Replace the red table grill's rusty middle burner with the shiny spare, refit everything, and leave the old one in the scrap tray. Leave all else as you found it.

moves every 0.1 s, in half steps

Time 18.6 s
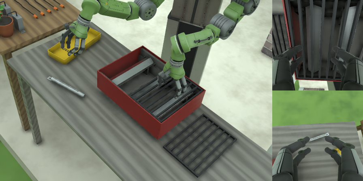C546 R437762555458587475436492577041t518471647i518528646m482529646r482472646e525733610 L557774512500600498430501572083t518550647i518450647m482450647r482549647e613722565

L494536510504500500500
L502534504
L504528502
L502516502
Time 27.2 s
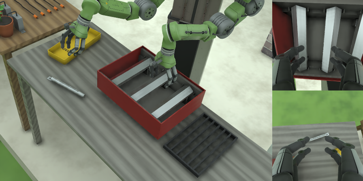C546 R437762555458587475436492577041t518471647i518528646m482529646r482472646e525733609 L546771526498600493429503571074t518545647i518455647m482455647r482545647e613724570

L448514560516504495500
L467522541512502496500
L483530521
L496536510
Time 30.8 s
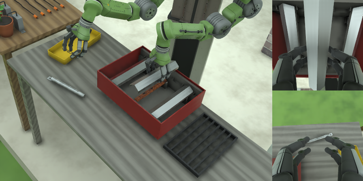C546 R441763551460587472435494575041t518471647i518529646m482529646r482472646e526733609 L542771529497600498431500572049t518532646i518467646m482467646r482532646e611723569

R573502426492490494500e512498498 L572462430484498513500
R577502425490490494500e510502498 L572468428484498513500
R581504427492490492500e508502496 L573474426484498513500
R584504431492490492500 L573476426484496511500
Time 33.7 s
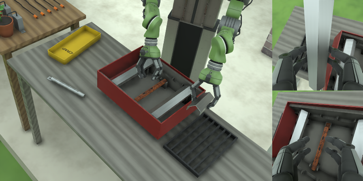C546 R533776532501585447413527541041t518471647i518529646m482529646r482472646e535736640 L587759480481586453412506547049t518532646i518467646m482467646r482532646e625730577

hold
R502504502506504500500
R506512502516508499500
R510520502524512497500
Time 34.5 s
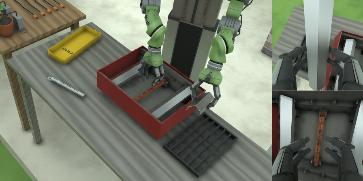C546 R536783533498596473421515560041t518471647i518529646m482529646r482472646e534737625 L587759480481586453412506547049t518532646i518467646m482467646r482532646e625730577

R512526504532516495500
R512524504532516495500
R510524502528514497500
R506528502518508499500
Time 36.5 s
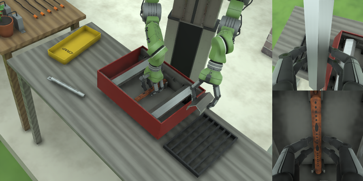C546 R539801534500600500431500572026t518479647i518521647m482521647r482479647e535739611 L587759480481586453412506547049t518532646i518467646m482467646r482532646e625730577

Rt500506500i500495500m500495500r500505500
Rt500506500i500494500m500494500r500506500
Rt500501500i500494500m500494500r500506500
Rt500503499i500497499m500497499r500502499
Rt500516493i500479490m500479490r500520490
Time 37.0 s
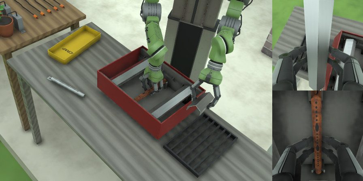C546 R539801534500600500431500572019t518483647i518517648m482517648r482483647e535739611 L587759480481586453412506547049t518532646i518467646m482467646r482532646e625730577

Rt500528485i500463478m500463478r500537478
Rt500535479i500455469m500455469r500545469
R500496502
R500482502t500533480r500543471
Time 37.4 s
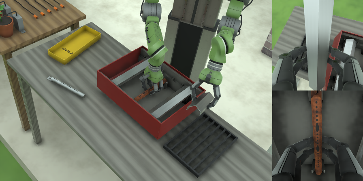C546 R539801534500600500431500572014t518486646i518516646m482516646r482486646e535739611 L587759480481586453412506547049t518532646i518467646m482467646r482532646e625730577

R500466502
R502448502r500542471
R500430502
R496412500
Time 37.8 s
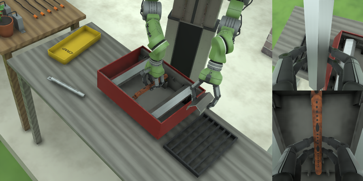C546 R539791534500600499431501572014t518486646i518516646m482516646r482486646e535736611 L587759480481586453412506547049t518532646i518467646m482467646r482532646e625730577

R486402498498504500500
R464410489488518500500
R439428480478532501500
R421444475472542501500
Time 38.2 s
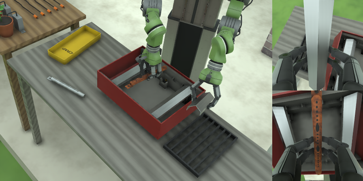C546 R532772531500600491440508580014t518486646i518516646m482516646r482486646e534732611 L587759480481586454412506547049t518532646i518467646m482467646r482532646e625730577

R409454473468546501500
R405462473466546501500
R403464477466546503500
R400468489468548503500
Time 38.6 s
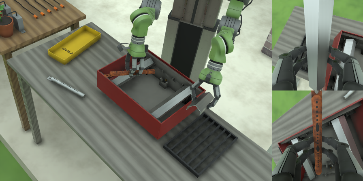C546 R511764524493594468470529591014t518486646i518516646m482516646r482486646e534735613 L586759480481586453412506547049t518532646i518467646m482467646r482532646e625730577

R398472501468548503500
R394476504476546501500
R390480508486544502500
R387486514492540500500
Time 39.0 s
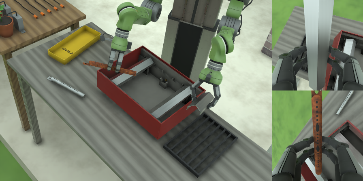C546 R488759524480588457501544590014t518486646i518516646m482516646r482486645e533738612 L587759480481586453412506547049t518532646i518467646m482467646r482532646e625730577

R389490524496538500500
R396494543498538500500
R406496559498538500500
R414496569498536500500
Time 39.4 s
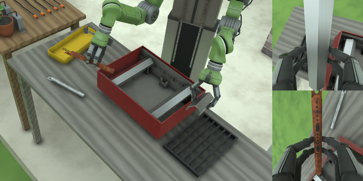C546 R465758532469587462526547584014t518486646i518516646m482516646r482486645e529738609 L586759480481586454412506547049t518532646i518467646m482467646r482532646e625730577

R419498575500536500500
R427500582500538498500 L502496502
R433502586498540498500
R439502590498540498500
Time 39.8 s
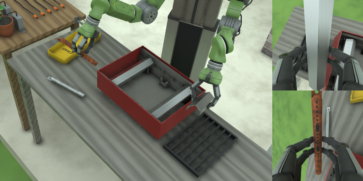C546 R448758549461587470549547573014t518486646i518516646m482516646r482486645e527738610 L586759480481586453412506547049t518532646i518467646m482467646r482532646e625730577

R447502594498540498500
R457502599496542498500
R466504603494544498500
R474506607494544498500
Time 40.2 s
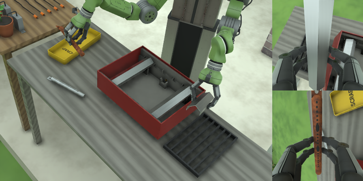C546 R438758570456587479570548553014t518486646i518516646m482516646r482486645e528739612 L586759480481586453412506547049t518532646i518467646m482467646r482532646e625730577

R482508607494542500500
R488514606494544498500e526500513
R492522604494546496500
R493532600494546492500
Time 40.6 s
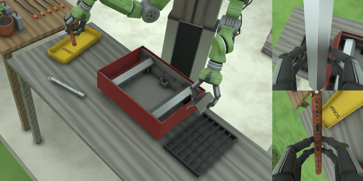C546 R434762593452587490584549525014t518486646i518516646m482516646r482486645e532739615 L586759480481586453412506547049t518532646i518467646m482467646r482532646e625729577

R493540598494548488500
R493550592493550478500
R495560586491552468500
R497568578491552464500
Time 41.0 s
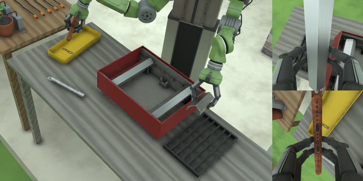C546 R433771610462592499592538494014t518486646i518516646m482516646r482486645e527740615 L587759480481586453412506547049t518532646i518467646m482467646r482532646e625729577

R500574572491550464500
R500578566491550466500t500532481i500455469m500456469r500542472
R502578564493548468500
R502572550495538474500
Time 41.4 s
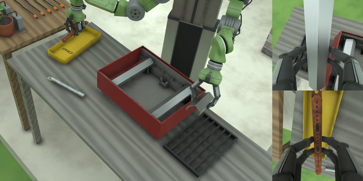C546 R433790627491600501588508453014t518486646i518516646m482516646r482486646e514739618 L586759480481586453412506547049t518532646i518467646m482467646r482532646e625729577

R503564536497526482500
R501548518498514492500
R502532506
R502518502
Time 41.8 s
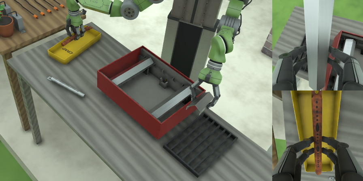C546 R433802632500600500582500442014t518486646i518516646m482515646r482486646e509740619 L586759480481586453412506547049t518532646i518467646m482467646r482532646e625729577

R504506500
hold
hold
R502498502
hold
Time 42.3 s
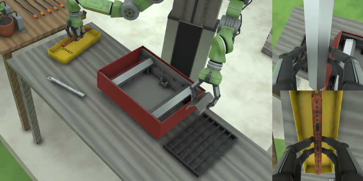C546 R433803632500600500582500443014t518486646i518516646m482515646r482486646e509740619 L586759480481586453412506547049t518532646i518467646m482467646r482532646e625729577

hold
R504498500
hold
hold
hold
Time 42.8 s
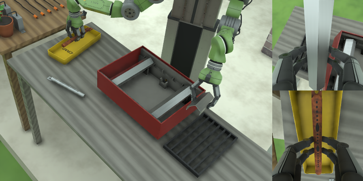C546 R433803632500600500582500443014t518486646i518516646m482515646r482486646e509740619 L586759480481586453412506547049t518532646i518467646m482467646r482532646e625729577

R502508502
R502520500500502498500
R502528500
R500528500
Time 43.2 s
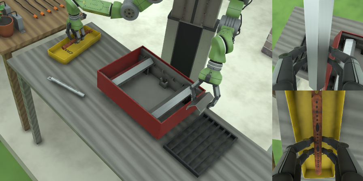C546 R433808632501600500581499442014t518486646i518516646m482515646r482486646e509741619 L586759480481586453412506547049t518532646i518467646m482467646r482532646e625729577

R502530500
R502528500
R502524500
R502520500t500525487i500464479m500464479r500534481
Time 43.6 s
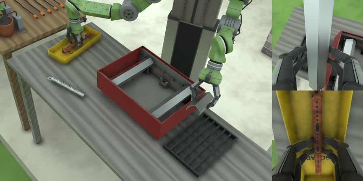C546 R433814632501600500581499442014t518486646i518516646m482516646r482486646e508742619 L586759480481586453412506547049t518532646i518467646m482467646r482532646e625729577

R502512500t500509497i500486495m500486495r500513496
R502502502t500499500i500500501m500500501r500500501
Rt500499500i500501500m500501500r500499500
Rt500499499i500501499m500501499r500499499
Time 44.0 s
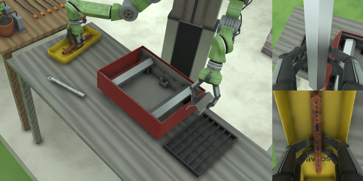C546 R433815632501600500581500442019t518483647i518518647m482518647r482483647e508742619 L586759480481586453412506547049t518532646i518467646m482467646r482532646e625729577

Rt500499499i500501499m500501499r500499499
Rt500495499i500505499m500505499r500495499
Rt500491500i500508500m500508500r500491500
Rt500493500r500493500
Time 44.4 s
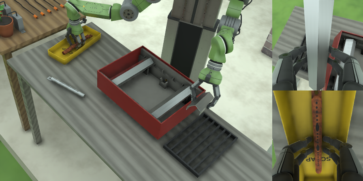C546 R433815632501600500581500442032t518476646i518524646m482524646r482477646e508742619 L586759480481586453412506547049t518532646i518467646m482467646r482532646e625729577

Rt500497501i500504501m500503501
Ri500501500m500501500
hold
hold
R502480500
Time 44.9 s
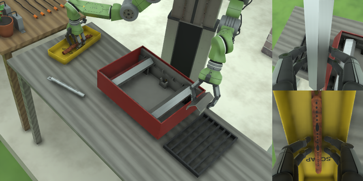C546 R433815632501600500581500442035t518475647i518526646m482526646r482475646e508742619 L586759480481586453412506547049t518532646i518467646m482467646r482532646e625729577

R502462496498502504500t500497500i500503500m500503500r500497500
R501448480496510514500t500496499
R503442462493520528500t500497499
R502438442491530542500t500499500
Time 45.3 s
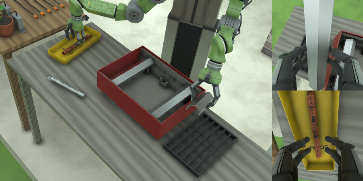C546 R432804626486599498574509434041t518471646i518528646m482528646r482472646e515743618 L586759480481586453412506547049t518532646i518467646m482467646r482532646e625729577

R502440428488536550500i500501500m500501500
R501446422486538552500
R501454420482538547500
R499460410475540527500
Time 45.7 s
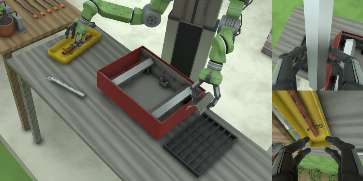C546 R432793609453588497547522415042t518471646i518529646m482529646r482472646e536746615 L587759480481586453412506547049t518532646i518467646m482467646r482532646e625729577

R499466400464542509500
R500478396458544497500
R502490392456544493500
R504502392456544491500
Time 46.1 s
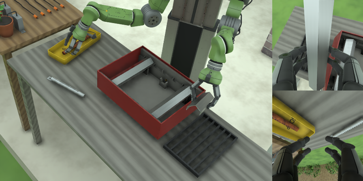C546 R431788589452587489521498402042t518471646i518529646m482529646r482472646e535746615 L586759480481586453412506547049t518532646i518467646m482467646r482532646e625729577

R508512392458544489500
R507518398467542483500
R507526404475542475500
R503528412491540464500
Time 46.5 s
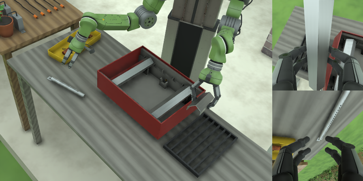C546 R433793564460590483482474405042t518471646i518529646m482529646r482472646e527747612 L587759480481586453412506547049t518532646i518467646m482467646r482532646e625729577

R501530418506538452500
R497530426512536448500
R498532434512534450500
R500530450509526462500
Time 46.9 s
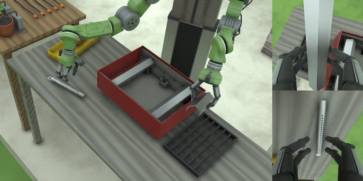C546 R433800550489599497454492412042t518471646i518529646m482529646r482472646e505740595 L586759480481586453412506547049t518532646i518467646m482467646r482532646e625729577

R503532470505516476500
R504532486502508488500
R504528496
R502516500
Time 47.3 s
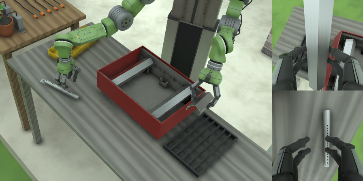C546 R434807546500600501447501415042t518471646i518529646m482529646r482472646e497735589 L586759480481586453412506547049t518532646i518467646m482467646r482532646e626729577

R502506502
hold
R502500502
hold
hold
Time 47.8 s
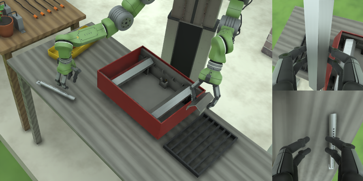C546 R434808546500600500447500415042t518471646i518529646m482529646r482472646e497736589 L586759480481586453412506547049t518532646i518467646m482467646r482532646e626729577

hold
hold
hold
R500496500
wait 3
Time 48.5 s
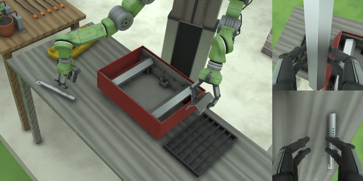C546 R433808546500600500447500415042t518471646i518529646m482529646r482472646e497735589 L586759480481586453412506547049t518532646i518467646m482467646r482532646e626729577

R488498494498498500500
R471498481498496500500
R451500470500492500500
R443504464500492500500
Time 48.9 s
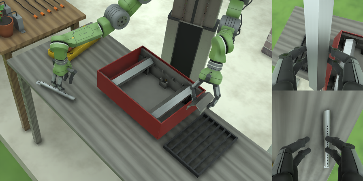C546 R427809542500600500450500414042t518471646i518529646m482529646r482472646e490730585 L587759480481586453412506547049t518532646i518467646m482467646r482532646e626729577

R457514473498494500500
R478524487
R496528498
R502522500
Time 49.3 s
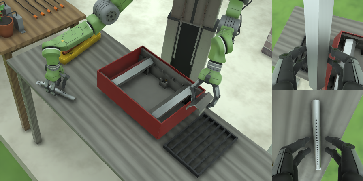C546 R421814538501600500452500412042t518471646i518529646m482529646r482472646e479719578 L586759480481586453412506547049t518532646i518467646m482467646r482532646e626729577

R504514502500500502500
hold
R504500500
hold
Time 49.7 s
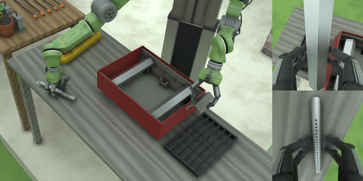C546 R421816538500600500452500412042t518471646i518529646m482529646r482472646e477716576 L586759480481586453412506547049t518532646i518467646m482467646r482532646e626729577

hold
hold
hold
hold
R504496504
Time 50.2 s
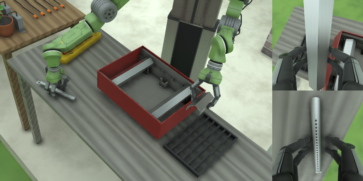C546 R421816538500600500452500412042t518471646i518529646m482529646r482472646e477716576 L586759480481586453412506547049t518532646i518467646m482467646r482532646e626729577

hold
hold
hold
hold
R506496502t500502500i500497500m500497500r500502500
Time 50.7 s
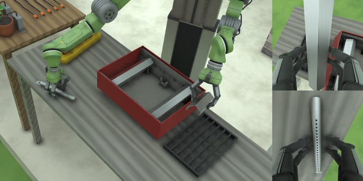C546 R421816538500600500452500412042t518471646i518529646m482529646r482472646e478717577 L586759480481586453412506547049t518532646i518467646m482467646r482532646e626729577

Rt500510498i500486497m500486497r500513497
R506498504t500504500i500496500m500496500r500504500
Rt500504501i500496501m500496501r500503501
Rt500503501i500498502m500498502r500501502
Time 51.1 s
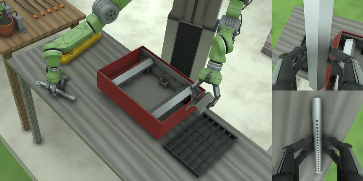C546 R421816538500600500452500412028t518477646i518522646m482522646r482478645e479718577 L586759480481586453412506547049t518532646i518467646m482467646r482532646e626729577

Rr500503501
Rt500505500i500495500m500495500r500505500
Rt500505500i500494500m500494500r500505500
Rt500505500i500494500m500494500r500505500
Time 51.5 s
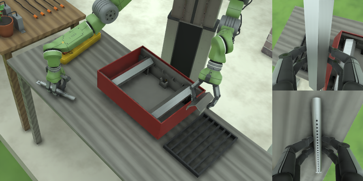C546 R421816538500600500452500412020t518482647i518518647m482518647r482482647e478718577 L586759480481586453412506547049t518532646i518467646m482467646r482532646e626729577

Rt500502499i500497499m500497499r500502499
Rt500515493i500478490m500479490r500521491
Rt500527486i500462478m500463478r500537479
Rt500534480i500454468m500455468r500545469
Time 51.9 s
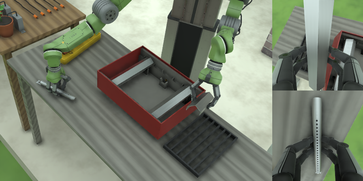C546 R421816538500600500452500412015t518484646i518516646m482515646r482484646e479718577 L586759480481586453412506547049t518532646i518467646m482467646r482532646e626729577

Ri500455469m500456470
Ri500456469
Rt500532481r500543471
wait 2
R504480502
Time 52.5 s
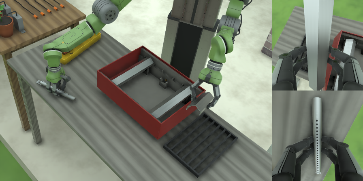C546 R421816538500600500452500412015t519485646i518515646m482515646r482484646e479718577 L586759480481586453412506547049t518532646i518467646m482467646r482532646e626729577

R504464500500498502500
R512450502498496506500
R524434501494494510500
R542422501489488516500
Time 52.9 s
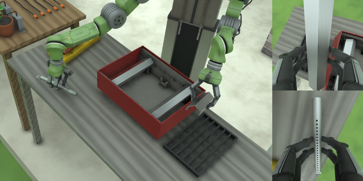C546 R424804538495600496455494411015t519485646i518515646m482515646r482484646e488729583 L586759480481586453412506547049t518532646i518467646m482467646r482532646e626729577

R554410500485484522500
R562406500485484524500
R562406498483482525500
R560410496483482525500
